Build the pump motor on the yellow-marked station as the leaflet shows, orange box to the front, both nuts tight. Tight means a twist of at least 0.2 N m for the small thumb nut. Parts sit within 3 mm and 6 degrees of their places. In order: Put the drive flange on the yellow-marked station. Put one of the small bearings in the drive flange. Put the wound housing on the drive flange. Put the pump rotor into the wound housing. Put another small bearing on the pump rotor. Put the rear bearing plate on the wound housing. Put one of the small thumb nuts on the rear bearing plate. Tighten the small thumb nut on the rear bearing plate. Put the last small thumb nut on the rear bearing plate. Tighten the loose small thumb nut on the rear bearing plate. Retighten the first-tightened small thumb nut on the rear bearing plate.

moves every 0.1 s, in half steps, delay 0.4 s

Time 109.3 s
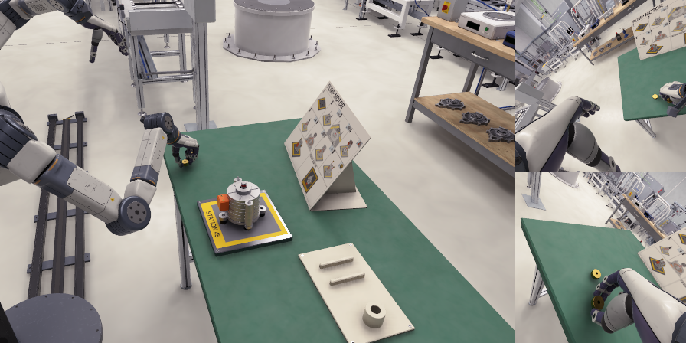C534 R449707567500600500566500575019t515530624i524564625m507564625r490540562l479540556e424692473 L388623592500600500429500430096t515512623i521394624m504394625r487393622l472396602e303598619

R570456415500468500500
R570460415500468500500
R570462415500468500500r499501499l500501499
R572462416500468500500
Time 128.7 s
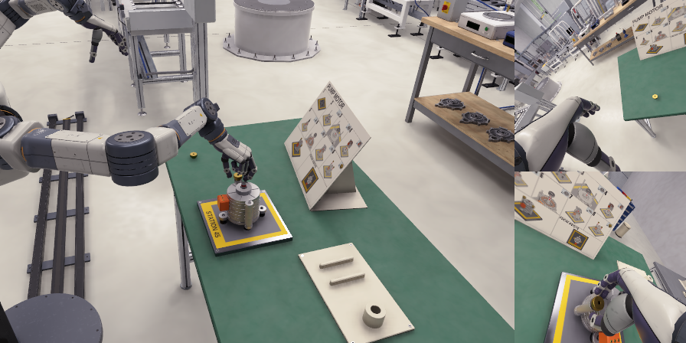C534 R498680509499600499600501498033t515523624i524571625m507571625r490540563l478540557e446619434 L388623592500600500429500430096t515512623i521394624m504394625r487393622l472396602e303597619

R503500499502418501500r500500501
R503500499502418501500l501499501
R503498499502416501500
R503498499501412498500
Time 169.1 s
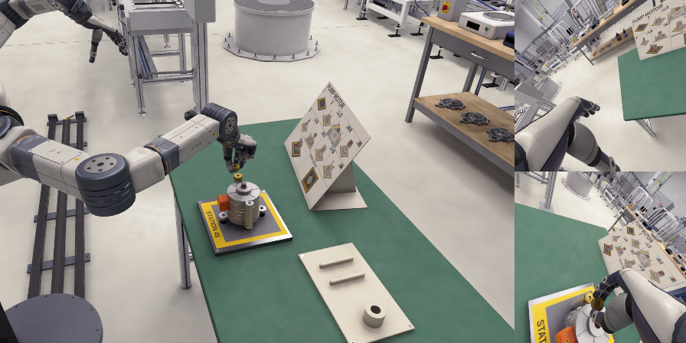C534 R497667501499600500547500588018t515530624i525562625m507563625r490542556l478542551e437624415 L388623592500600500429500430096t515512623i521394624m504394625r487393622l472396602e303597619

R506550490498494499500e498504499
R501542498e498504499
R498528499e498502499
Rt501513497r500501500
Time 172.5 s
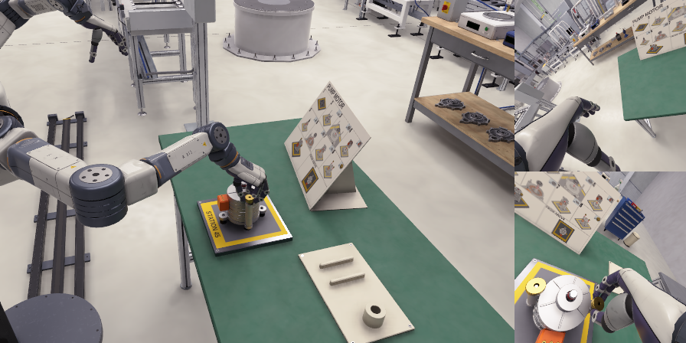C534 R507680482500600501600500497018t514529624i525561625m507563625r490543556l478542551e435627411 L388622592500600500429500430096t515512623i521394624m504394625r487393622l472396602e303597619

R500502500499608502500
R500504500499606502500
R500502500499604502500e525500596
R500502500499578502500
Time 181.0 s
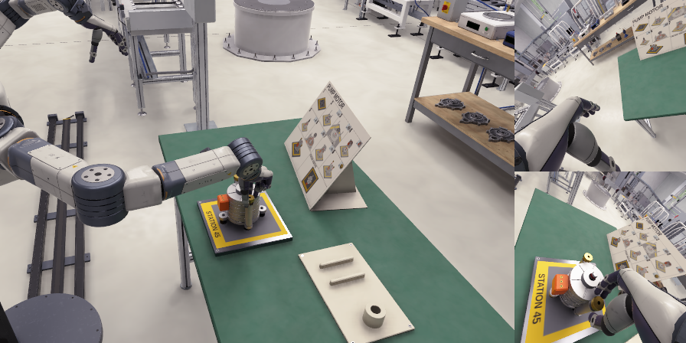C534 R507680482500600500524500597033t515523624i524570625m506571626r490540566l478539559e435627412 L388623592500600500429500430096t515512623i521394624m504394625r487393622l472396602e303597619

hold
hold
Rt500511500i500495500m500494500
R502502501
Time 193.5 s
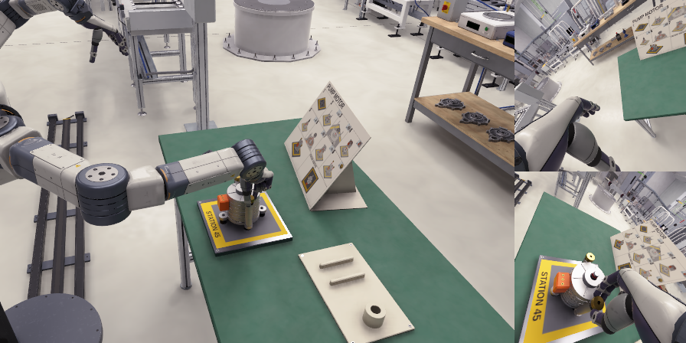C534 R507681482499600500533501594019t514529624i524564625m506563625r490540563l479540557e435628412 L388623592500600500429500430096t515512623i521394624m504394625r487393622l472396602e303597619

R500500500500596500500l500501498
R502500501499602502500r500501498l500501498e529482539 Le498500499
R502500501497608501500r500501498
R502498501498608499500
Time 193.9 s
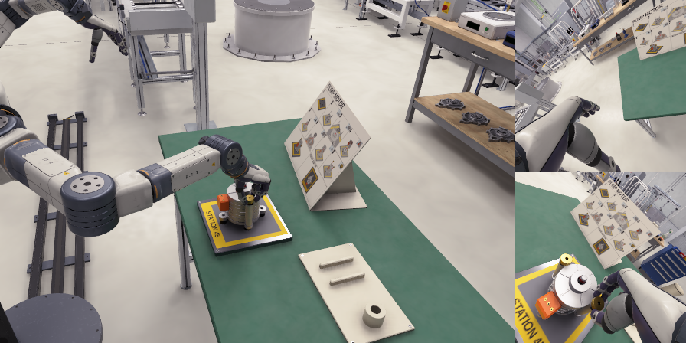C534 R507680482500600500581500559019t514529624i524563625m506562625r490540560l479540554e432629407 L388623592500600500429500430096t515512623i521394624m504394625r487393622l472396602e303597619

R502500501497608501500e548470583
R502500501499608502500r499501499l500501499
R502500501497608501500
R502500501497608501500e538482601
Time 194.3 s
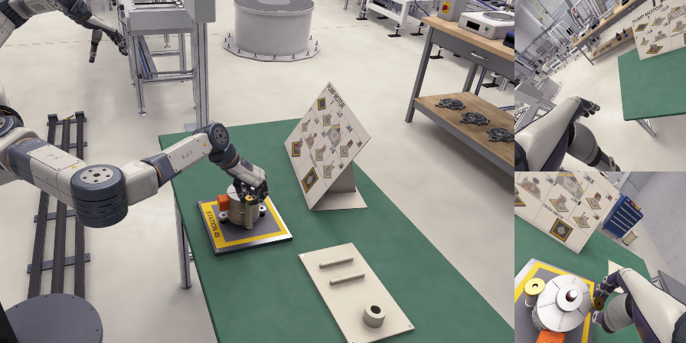C534 R507680482500600501600500495018t514529624i524563625m506562625r490542557l478541552e436627413 L388623592500600500429500430096t515512623i521394624m504394625r487393622l472396602e303597619

R502500501499608502500
R500500500499604502500
R500500500498574503500
R499500502498536503500
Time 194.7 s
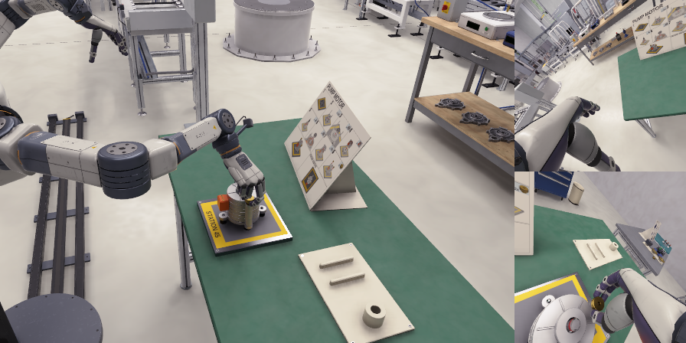C534 R507680482501600501571500429018t513529624i524562625m506562625r490542556l478542551e445622429 L388623592500600500429500430096t515512623i521394624m504394625r487393622l472396602e303597619

hold
hold
Rt505513496
Rt503508498i499497499m500496499
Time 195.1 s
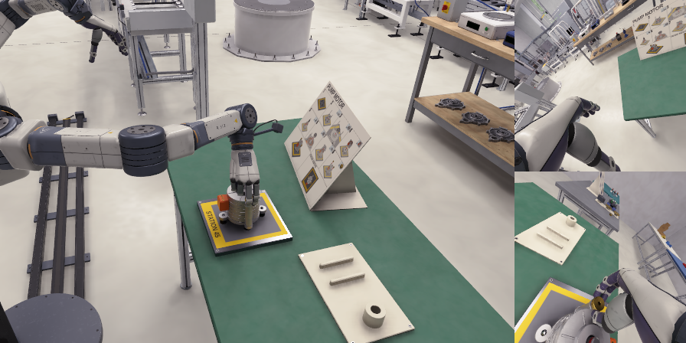C534 R507680482501600500512500401018t513529624i524562625m506563625r490543556l478542551e449622446 L388623592500600500429500430096t515512623i521394624m504394625r487393622l472396602e303597619

Rt500501500i500499500m500499500
R501500498500484500500t499498500i500501500m500502500
R503500499500446500500t499496500i500503500m500504500e488490455
R501500498500414500500t500495500i500505500m500506500r500499502l500499501
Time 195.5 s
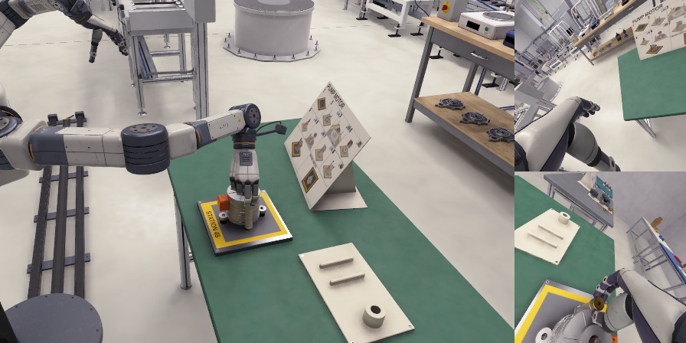C534 R507680482500600500508500400018t514529624i524563625m506563625r490543556l478542551e450622447 L388623592500600500429500430096t515512623i521394624m504394625r487393622l472396602e303597619

R498500499500398500500t501496500i500505500m500506500r501497503l501497503
R498500499500394500500m500504500r500499506l501497504
R500500500500392500500t501499500i500502500m500501500r500499504l501499505
R500500500502394501500t501500500l500500503e456518407
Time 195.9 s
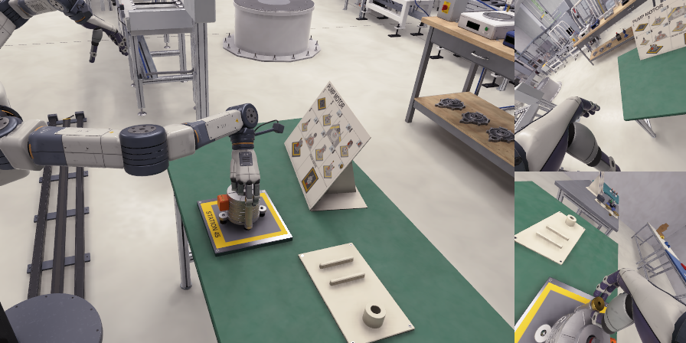C534 R508680482500600500523500403023t513527624i524565625m506565625r490543556l478542551e449621444 L388623592500600500429500430096t515512623i521394624m504394625r487393622l472396602e303597619

R500500500503394499500r500500502
R498500499503394499500r500500502l500500502
R498500499501394498500r500500502
R501498498503400499500r500500502
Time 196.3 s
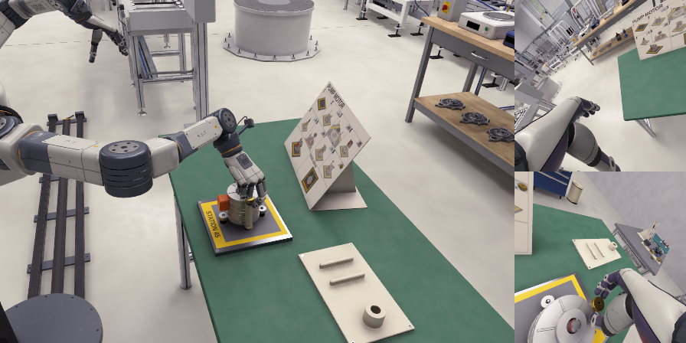C534 R507680482500600499582500443032t514523624i524570625m506571625r490540561l478539555e443623426 L388623592500600500429500430096t515512623i521394624m504394625r487393622l472396602e303597619

R503500499502406501500r500500502l501500502
R503500499502412501500r500500502
R503500499503416499500
R501498498503416499500
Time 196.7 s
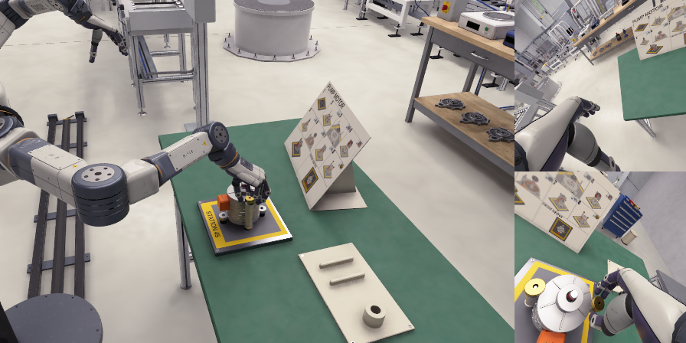C534 R507680482500600499599500512032t515523624i524570625m506570625r490540563l478539558e435628411 L388623592500600500429500430096t515512623i521394624m504394625r487393622l472396602e303597619

R501500498502414501500
R500500500500410500500e530484542
R502500501501414498500
R501498503503440499500
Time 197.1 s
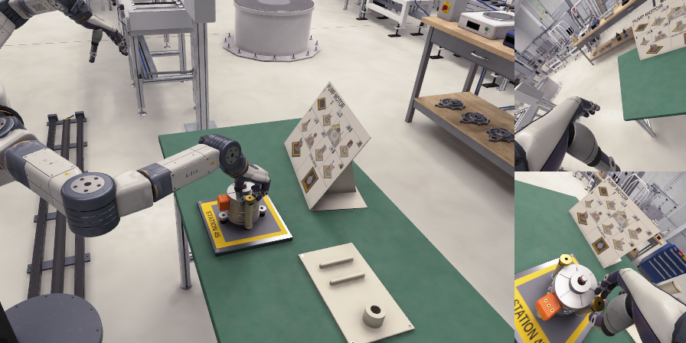C534 R507680482500600499573501569032t515523624i524570625m506570625r490540566l479539560e432629408 L388623592500600500429500430096t515512623i521394624m504394625r487393622l472396602e303597619

R499500502502472501500
hold
hold
hold
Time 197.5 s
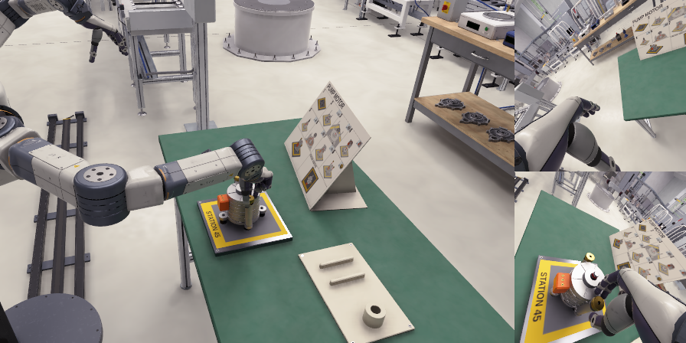C534 R507680482500600500521500598032t515523624i524570625m506570625r490540566l479539560e437627414 L388622592500600500429500430096t515512623i521394624m504394625r487393622l472396602e303597619

Rt500510500i500490500m501495500
R502502501
Rt500504500i500495500m500495500
Rt500498500m500495500
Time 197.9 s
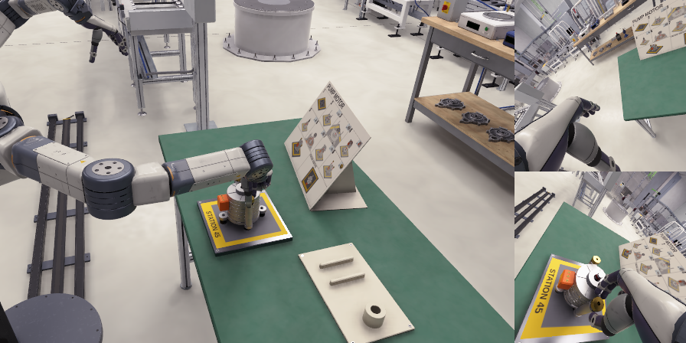C534 R507680482500600500509500600032t515523624i524570625m506570625r490540566l479539560e439627417 L388623592500600500429500430096t515512623i521394624m504394625r487393622l472396602e303597619

Rt500502500i499498500m500499500
R500502500498506499500t501508498i499495499m500498499r500500499l500500499
R501500498498538499500t502514496i499493498m500496498r500500497l500500497
R501500498500570500500t502517495i499492497m499495497
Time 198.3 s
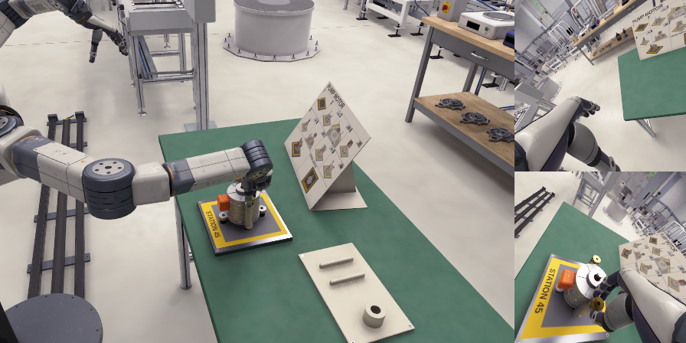C534 R507680482500600500509500600021t515528625i524563626m507565625r490540566l479539560e439627417 L388623592500600500429500430096t515512623i521394624m504394625r487393622l472396602e303597619

R501500498500586500500r500500497l501500497
R500500500500588500500i498491497m500495498r500500497
R500500500501588498500l501501498
R502500501501588498500t502514496r500500497l500500498
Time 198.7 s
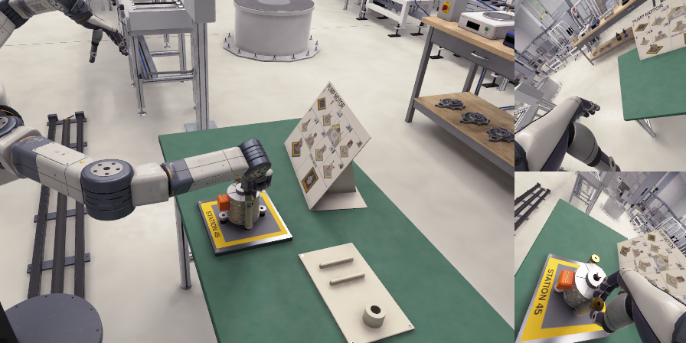C534 R507680482500600499519501598019t515528624i524562626m506563625r490540565l479539558e437627415 L388623592500600500429500430096t515512623i521394624m504394625r487393622l472396602e303597619

R502500501500586500500
R502500501500590500500r500501497l500500498
R502500501500598500500e525482532 Le500502500
R502500501500604500500
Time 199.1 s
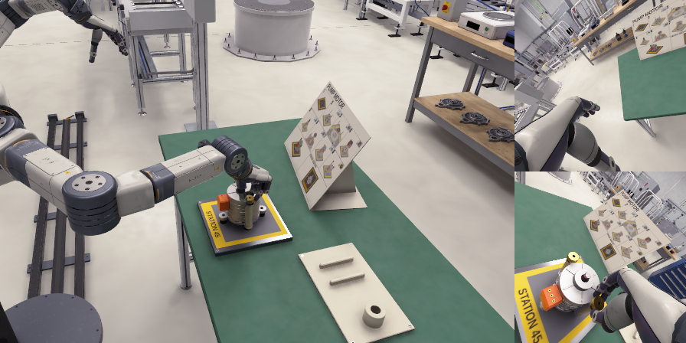C534 R507681482500600499571501571018t514530624i524563625m506563624r490540561l479540555e432629408 L388623592500600500429500430096t515512623i521394624m504394625r487393622l472396602e303597619

R502498501500608500500r500501499l500501499
R502500501499610502500
R502500501497608501500e547468592
R500500500497610501500t503515496r499501499l500501499
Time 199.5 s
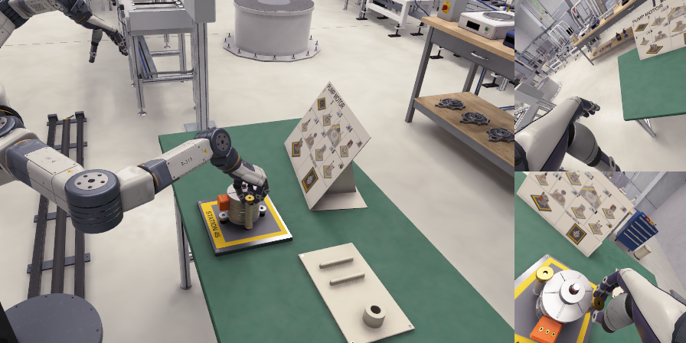C534 R507681482500600500599500517018t514530624i524563625m506563624r490541558l479540553e434628410 L388623592500600500429500430096t515512623i521394624m504394625r487393622l472396602e303597619

R500498500497610501500
R500500500499608502500e533492598
R500500500499608502500
R500500500499582502500
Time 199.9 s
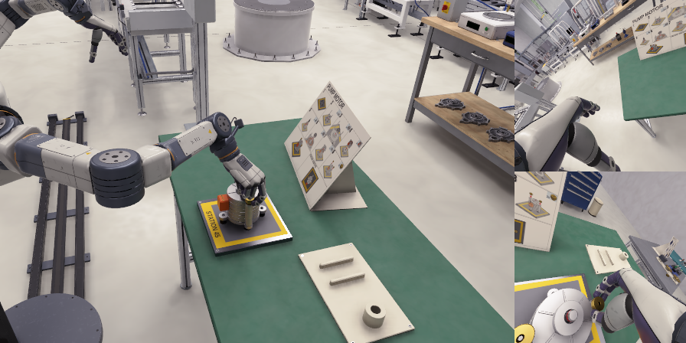C534 R507681482500600501584501446018t513529624i524562625m506563624r490542557l478541552e442623424 L388623592500600500429500430096t515512623i521394624m504394625r487393622l472396602e303597619

R500500500499544502500
hold
hold
Rt505513497i499493498r500501499
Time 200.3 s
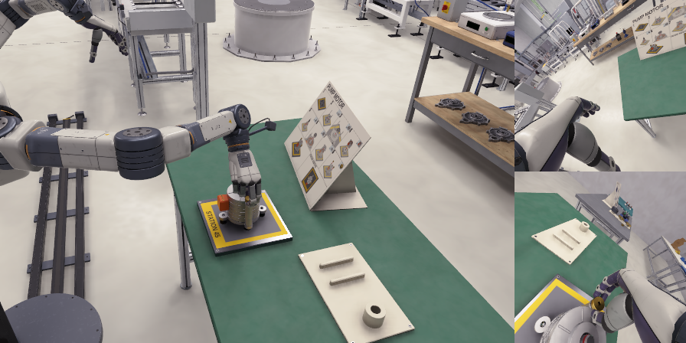C534 R507680482501600500525500403018t513529624i524562625m506563625r490542556l478542551e449621443 L388623592500600500429500430096t515512623i521394624m504394625r487393622l472396602e303597619

Rt504511498i499494499m499497499
Rt504510498
Rt501505499i499497499m500498500
Rt499500500i500500499m501500500r500499500
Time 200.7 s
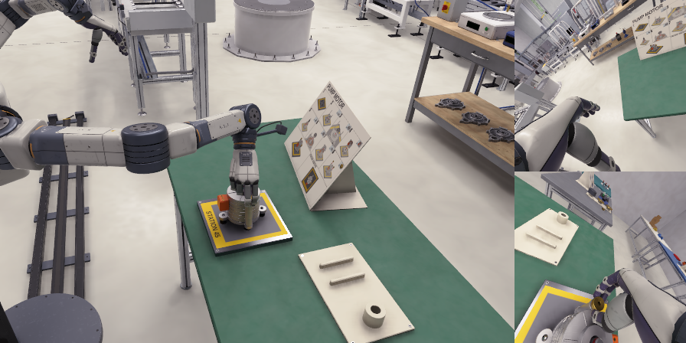C534 R507680482501600500506500400018t513529624i524562625m506563625r490542556l478542551e450621448 L388623592500600500429500430096t515512623i521394624m504394625r487393622l472396602e303597619

R500500500500474500500t499498500i500502500m501502500
R502500501500434500500t500496500i500504500m500505500e486486447
R500500500500406500500t500494500i500507500m500506500r500499502l500499502
R498498499500396500500t501496500m500506500r500499506l500499503
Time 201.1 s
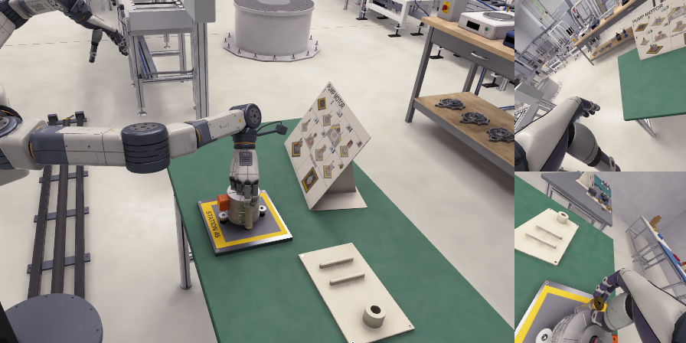C534 R507680482500600500506500400019t514529625i524563626m506563625r490543556l478542551e450621448 L388623592500600500429500430096t515512623i521394624m504394625r487393622l472396602e303597619

R498500499500394500500i500503500m500502500r500499505l501498506
R500500500500394500500t501500500
R500500500500392500500r500500502l500500503
R500500500502392501500r500500502l500500502
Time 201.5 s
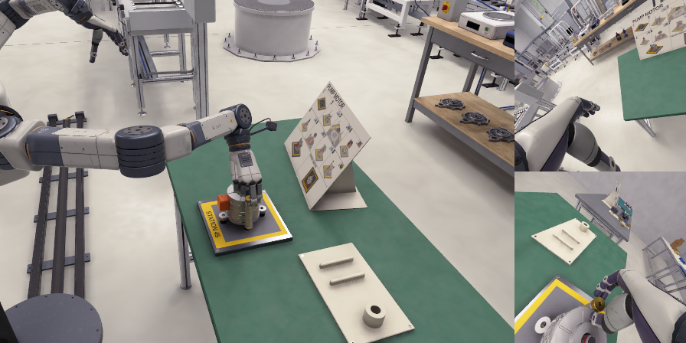C534 R508680482500600500542500409028t514525625i524567626m506568625r490542556l478541551e448620439 L388623592500600500429500430096t515512623i521394624m504394625r487393622l472396602e303597619

R500500500502394501500r500500502
R501500498503396499500r500500502
R501500498503398499500r500500502l501500501
R501500498503406499500r500500502
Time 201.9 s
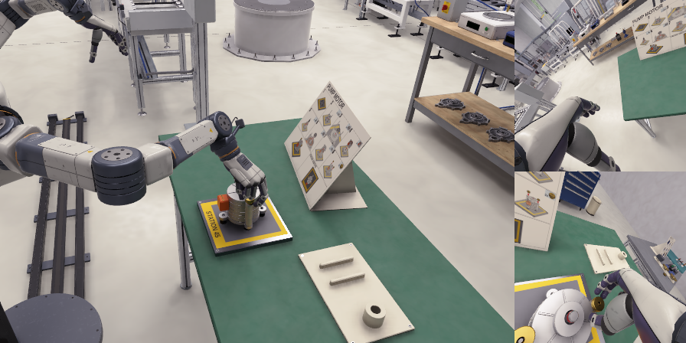C534 R507681482500600499592500461033t515523625i524570626m506570625r490541562l478540557e441624421 L388623592500600500429500430096t515512623i521394624m504394625r487393622l472396602e303597619

R503498499503410499500
R503498499503412499500
R503498499502414501500
R502500501502414501500e520486530
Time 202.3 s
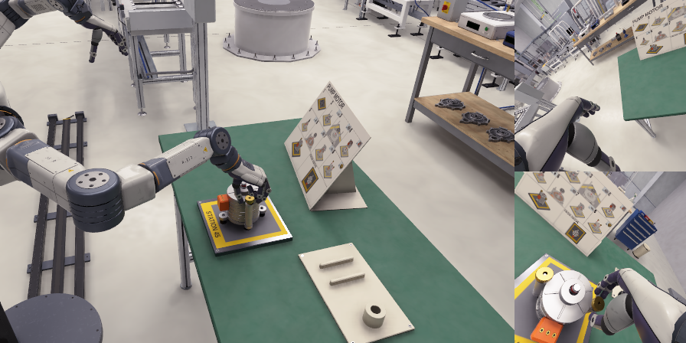C534 R507681482499600499595501532033t515523625i524570626m506570625r490541564l478539559e433629409 L388623592500600500429500430096t515512623i521394624m504394625r487393622l472396602e303597619

R500500500500410500500
R502498501501424498500
R501500503503458499500
hold
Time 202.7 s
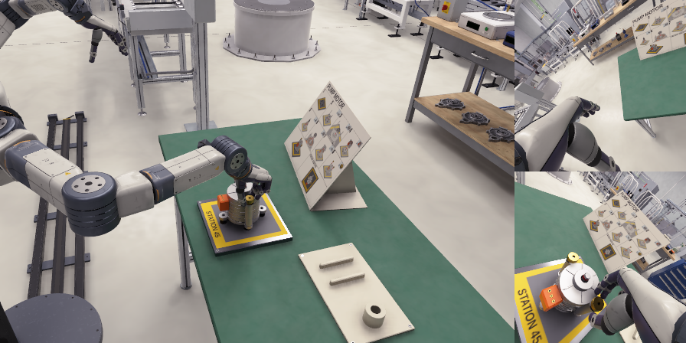C534 R507680482500600499559501580033t515523625i524570626m506570625r490541566l479540559e433629409 L388623592500600500429500430096t515512623i521394624m504394625r487393622l472396602e303597619

R498500499500498500500
hold
Rt500506500i500495500m500496500
Rm500490500
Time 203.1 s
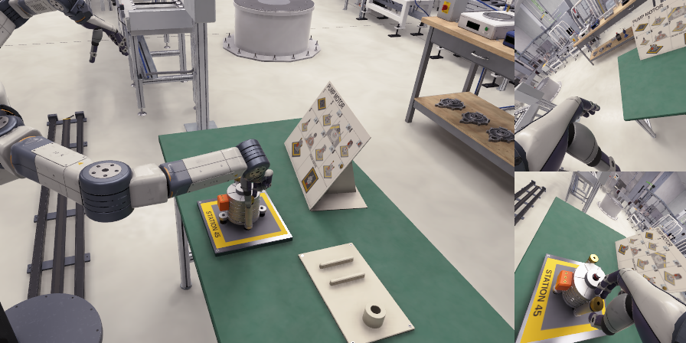C534 R507680482500600500515500599032t515523625i524570626m506570625r490541566l479540559e438627416 L388623592500600500429500430096t515512623i521394624m504394625r487393622l472396602e303597619

R499500497t500506500i500494500m500495500
R499500497t500501500i500494500m500495500
Rt500505498i500498499m500499499
Rt501510497i499497498m500495498r500500498l500500498
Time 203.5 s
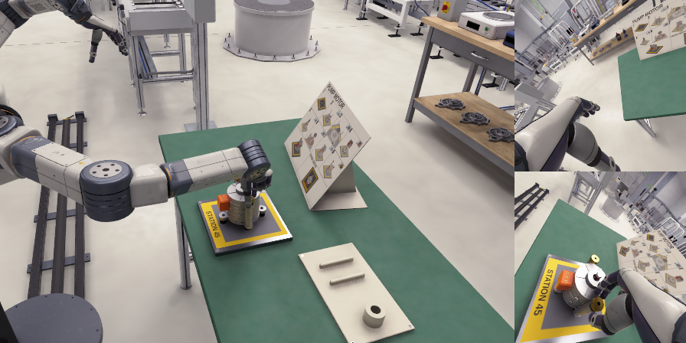C534 R507680482500600500514500599030t515524625i524569626m506569625r490541566l479540559e438627416 L388623592500600500429500430096t515512623i521394624m504394625r487393622l472396602e303597619

R500500500500504500500t501511497r500500497
R500500500500532500500i499496499r500500497l501500497
R498500499497566501500m499495498r500500497
R498500499500584500500r500500497l501501498
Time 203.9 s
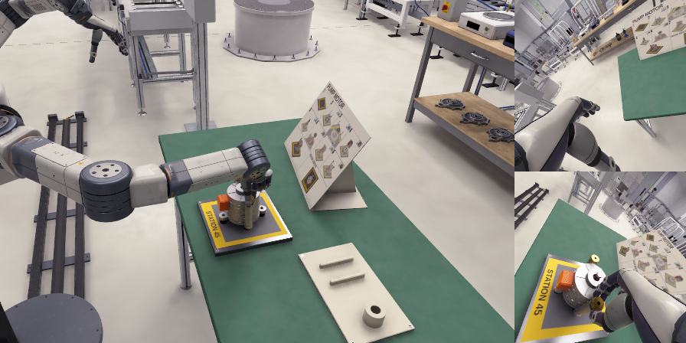C534 R507680482500600500514500599021t515528625i524563626m506564626r490541566l479540559e438627416 L388623592500600500429500430096t515512623i521394624m504394625r487393622l472396602e303597619

R500500500500588500500i499495499m500494498r500500497l500500498
R500500500500588500500t502510498i499494499r500500497l500500498
R500500500500588500500t502512497i499494498m500493497l500500498
R500500500501588498500i499494498r500501498l500501498
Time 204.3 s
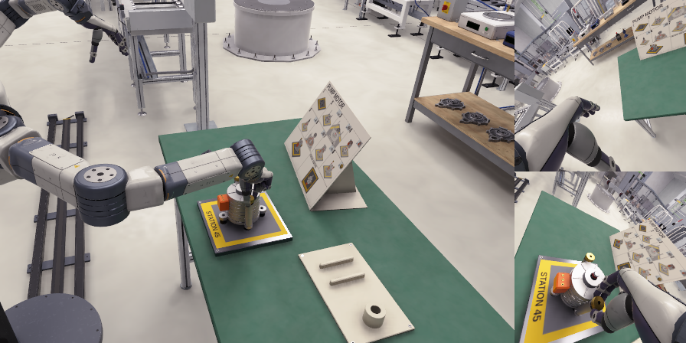C534 R507681482500600499535501594019t514530624i524564625m506564625r490540562l479540556e435628412 L388623592500600500429500430096t515512623i521394624m504394625r487393622l472396602e303597619

R500500500501590498500r500501498l500501498
R500500500500598500500e526480535 Le498500499
R502500501500608500500r500501499l500501499
R502498501500616500500
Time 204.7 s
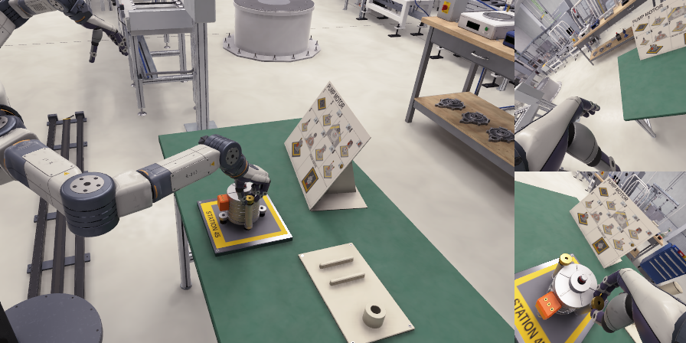C534 R507681482499600499582501558019t514530624i524564625m506564625r490540559l479540554e432629407 L388623592500600500429500430096t515512623i521394624m504394625r487393622l472396602e303597619

R500500500497618501500
R501500498497620501500t503513496r499501499e550468603
R501500498499620502500
R501498498499622502500
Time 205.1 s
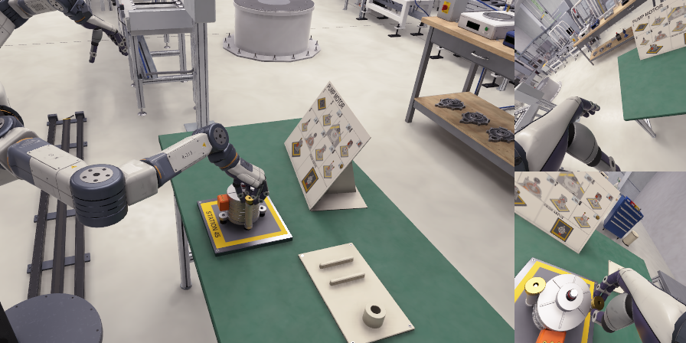C534 R507681482500600501600500495018t514530624i524563625m506563625r490541557l478541552e436626413 L388623592500600500429500430096t515512623i521394624m504394625r487393622l472396602e303597619

R500500500499620502500e531494609
R500500500499588502500
R500498500499542502500
hold
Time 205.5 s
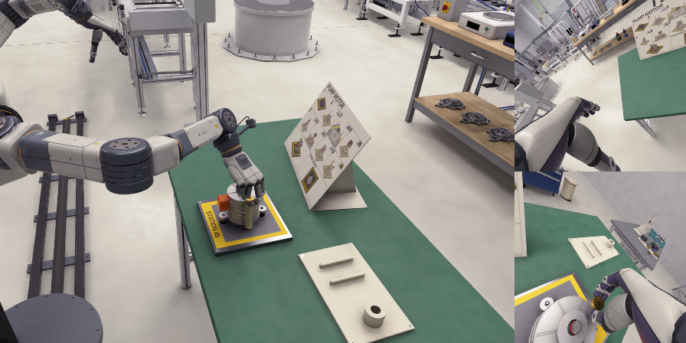C534 R507681482500600501565500424019t515529624i523563625m506562624r490542556l478542551e445621432 L388623592500600500429500430096t515512623i521394624m504394625r487393622l472396602e303597619

Rt502513497m500495498r500501500
Rt502510498i500497499m500496499
Rt501507498i500498499m500497499
Rt500502500i500499500m500499500r500499500
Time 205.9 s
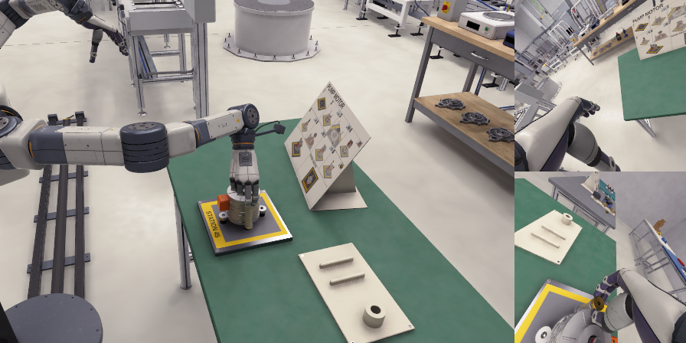C534 R507681482500600500510500401018t515529624i523563625m506562624r490542556l478542551e449620447 L388623592500600500429500430096t515512623i521394624m504394625r487393622l472396602e303597619

R501500498500488500500t500499500i500501500m500501500
R501500498500446500500t500497500i499503500m500503500
R500500500500406500500t500496500i500506500m500506500r500500501l500500501
R498500499500384500500t500496500m500506500r500499502l501498503e469504398
R498500499503380499500r500499506l500499502
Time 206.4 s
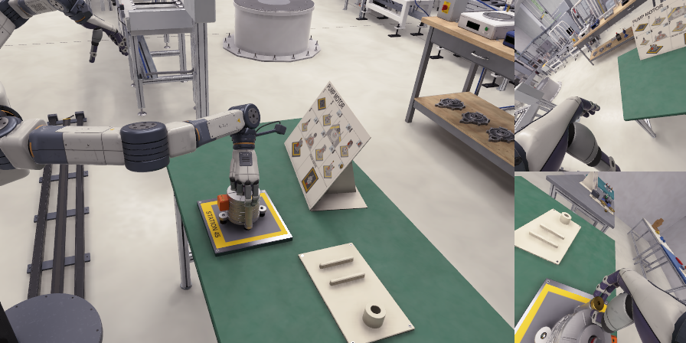C534 R507680482500600500511500401020t514528625i524563625m506563625r490542556l478542551e450620447 L388623592500600500429500430096t515512623i521394624m504394625r487393622l472396602e303597619

R498500499502378501500r500499504l501498505
R500500500500380500500t501500500i500501500l500499503
R500500500501380498500r500500502l500500503
R500500500503386499500l500500502
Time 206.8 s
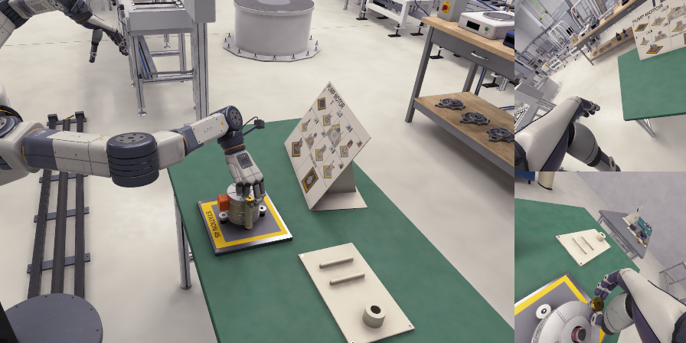C534 R507680482500600500568500426031t514524625i524569625m506569625r490541558l478540553e446621434 L388623592500600500429500430096t515512623i521394624m504394625r487393622l472396602e303597619

R498500499503396499500r500500502l501499502
R500498500503404499500r500500502l501500502
R503500499503408499500r500500502
R503500499502412501500r500500502l500500501
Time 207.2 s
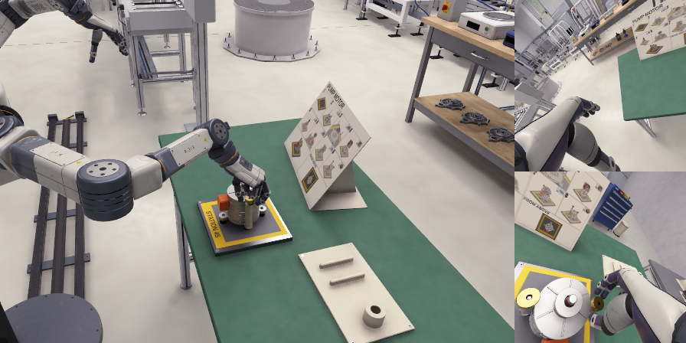C534 R507681482499600499600501500032t515523625i524570625m506570625r490541562l478540557e437626415 L388623592500600500429500430096t515512623i521394624m504394625r487393622l472396602e303597619

R503502499502414501500
R502500501502414501500
R502500501502412501500e528482536 Le500502500
R501498503503416499500
